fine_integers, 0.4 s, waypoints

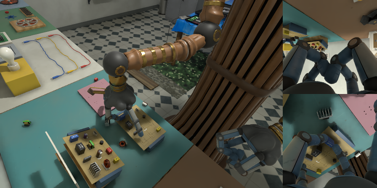R 553 -102 64, -6 -2 -100, -98 -16 6, 23, tips 0 -21 179, 128 0 171, 1 22 178, -128 0 170. L 395 273 135, 73 -26 -63, -18 82 -54, 0, tips 0 4 97, 6 -4 110, 0 -13 127, -9 4 121. Base. Camera 753 308 652, -42 -57 -70, -84 54 6
55282,-10192,6431,23539,-19991,-547,2348,0,-2064,17857,12771,-21,17091,77,2244,17824,-12835,21,17039,39476,27256,13509,-5021,22698,-5878,0,0,407,9748,572,-447,10998,47,-1270,12654,-908,363,12053,0,0,0

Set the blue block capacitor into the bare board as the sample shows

55248,-10131,6115,23535,-19968,-532,803,0,-1661,17684,12760,-21,17121,69,1858,17665,-12841,22,17101,39490,27266,13506,-5014,22641,-5904,0,0,866,16252,1027,-93,2713,46,-1174,2553,-1109,-237,2407,-34,28,4
